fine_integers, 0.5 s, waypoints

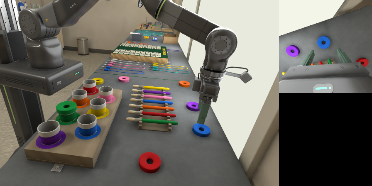R 764 -113 79, 0 0 -100, 0 -100 0, 78. Camera 693 -635 382, -23 86 -46, 95 30 7
76374,-11348,7882,-31399,45,40,7758

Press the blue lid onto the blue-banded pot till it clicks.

77878,-10791,6947,-31388,39,-57,7758
